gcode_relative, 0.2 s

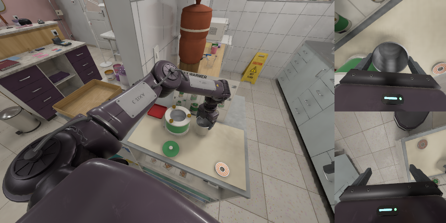R 458 -354 335, 0 0 -100, 0 100 0, 110. L 614 88 101, 0 0 -100, -42 -91 0, 98. Base. Head 34 48. Camera 123 41 689, 55 37 -74, 55 -83 0

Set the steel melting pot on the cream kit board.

T2 G91 G1 X0.9 Y-0.2 Z-9.7 A0.1 B0.1 C-0.2 S109.6
